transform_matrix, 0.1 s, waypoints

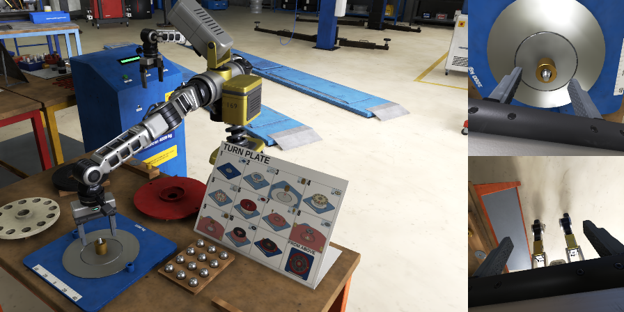R 403 -19 257, 0 0 -100, 0 -100 0, 110. L 1 778 68, 0 0 -100, 53 85 0, 72. Base. Camera -758 1421 793, 41 -80 -45, -89 -46 1
right matrix: 1.000 0.000 0.000 0.403 0.000 -1.000 0.000 -0.019 0.000 0.000 -1.000 0.257; gripper: 0.110
left matrix: -0.846 0.533 0.000 0.001 0.533 0.846 0.000 0.778 0.000 0.000 -1.000 0.068; gripper: 0.072
base: 0.000 0.000 0.000

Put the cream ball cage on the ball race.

right matrix: 1.000 0.000 0.000 0.403 0.000 -1.000 0.001 -0.020 0.000 -0.001 -1.000 0.257
left matrix: -0.972 0.228 0.062 0.068 0.228 0.974 -0.016 0.779 -0.064 -0.001 -0.998 0.108
